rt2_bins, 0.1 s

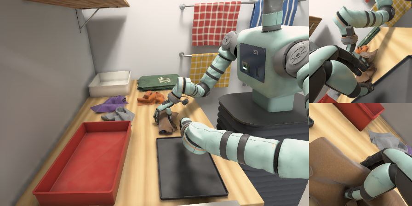R 479 -44 795, 1 7 -100, 100 -6 0, 39, tips 12 14 106, 18 66 108, 3 65 107. L 411 131 843, 3 -50 -86, -4 86 -50, 24, tips 12 -21 104, 18 -58 105, 4 -58 105. Base. Camera 551 714 1258, -4 -90 -43, -100 7 -5

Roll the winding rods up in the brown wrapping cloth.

0 128 128 128 128 128 128 0 128 127 127 128 130 128 128 131 128 128 128 128 128 128 128 178 128 128 128 128 128 128 128 128 128 128 128 128
